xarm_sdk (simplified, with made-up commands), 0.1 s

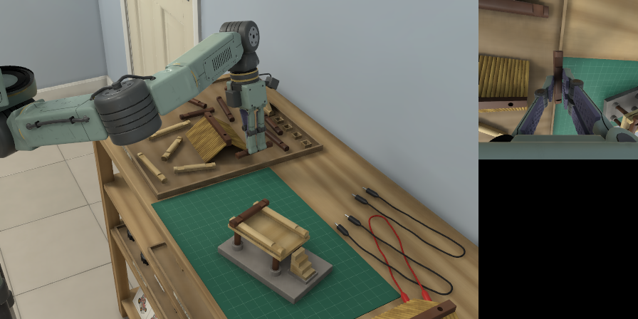R 719 -171 67, 3 -26 -97, 10 -96 26, 14. Base. Camera 159 -1139 779, 39 73 -56, 88 -47 1
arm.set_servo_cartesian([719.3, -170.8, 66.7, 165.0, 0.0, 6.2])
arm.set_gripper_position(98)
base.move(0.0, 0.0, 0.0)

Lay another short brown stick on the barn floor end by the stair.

arm.set_servo_cartesian([705.6, -211.0, 95.7, 165.0, 0.0, 7.7])
arm.set_gripper_position(87)
base.move(-0.1, 0.0, 0.0)
